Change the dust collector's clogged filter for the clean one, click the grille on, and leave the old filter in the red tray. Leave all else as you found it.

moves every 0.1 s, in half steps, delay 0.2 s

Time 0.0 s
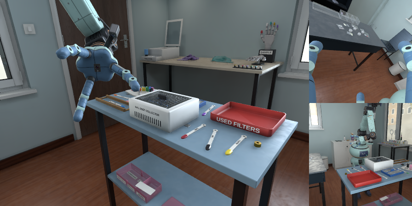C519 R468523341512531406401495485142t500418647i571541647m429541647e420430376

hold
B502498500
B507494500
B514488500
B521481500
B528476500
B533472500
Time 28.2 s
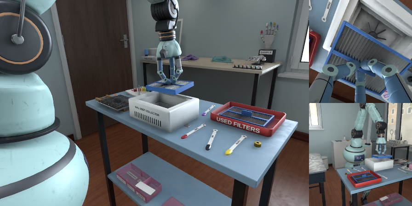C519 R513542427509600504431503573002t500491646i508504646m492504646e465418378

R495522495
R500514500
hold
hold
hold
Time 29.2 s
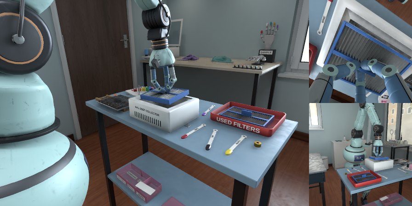C519 R509548423511599501432506573002t500491646i508504646m492504646e466419379

R494508499
R492504500
R490500500
R492502500498500502500
R496508499499500506500
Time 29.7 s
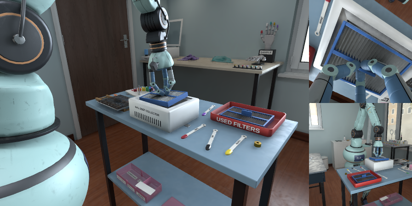C519 R508550423511599501432507573002t500491646i508504646m492504646e466420380

R500512500498500511500
R500512500498500511500i475488481m526488481
R500512500498500511500
R500512500500500508500
R502512500500500508500
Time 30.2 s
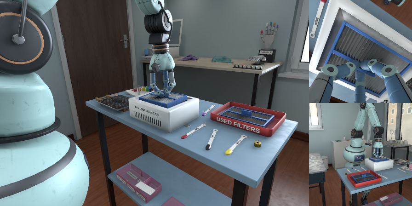C519 R508552423504600500432502573002t500491646i507504646m492504646e469422382

R502510500499500506500
R504512499
R502512500
R500510502
R500508500
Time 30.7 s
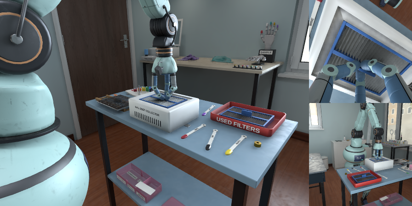C519 R509556423500600500432500573002t500491646i508504646m492504646e472424384

R500510500
R500510500
R500510500
R500510500
R500510500
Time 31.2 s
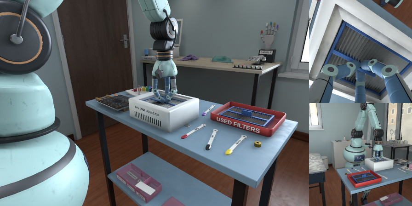C519 R509558423500600500432500573002t500491646i508504646m492504646e473426385

R500510500
R500508500
hold
hold
Rt500516491i478489484m523490484
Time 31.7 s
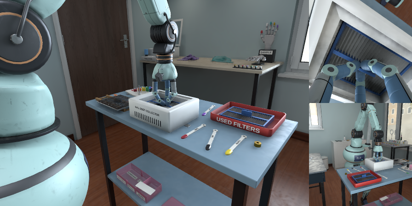C519 R509560423500600500432500573002t500491646i508505646m492505646e474427386

Rt500507496i490495494m510496494
R500498500t500499500i501500500m499500500
Rt500497500i502501500m498501500
R500496500t500495500i503502500m496502500
Rt500485500i512508500m488507500
Rt500485501i515509500m486509500
R500498500i512507500m489507500
Ri506503500m495503500
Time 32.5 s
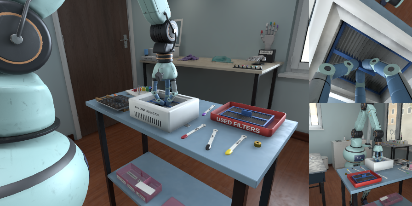C519 R509560423500600500432500573020t500481646i515509646m484509646e474426386

hold
R500498500t500495500i504502500m495503500
R500488500t500495500
R500474500m496502500
R497456503503500497500i502501500
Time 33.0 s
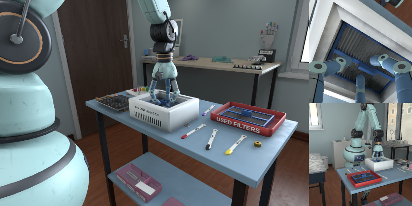C519 R509559423500600500432500573044t500470647i526515646m474515646e473426385

R486446511505500495500
R463452527510500492500
R440468544514500491500
R425484560516500490500
R420494565517500492500
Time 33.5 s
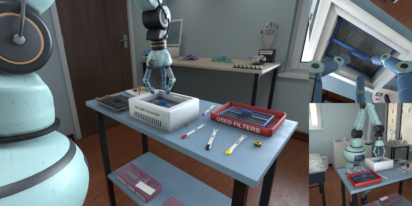C519 R502547429506600507432499573047t500468647i528516647m472516646e464418379

R417500568516500497500
R416500566513500501500
R417500568505500505500
R417502568499500506500
R417508570493498508500
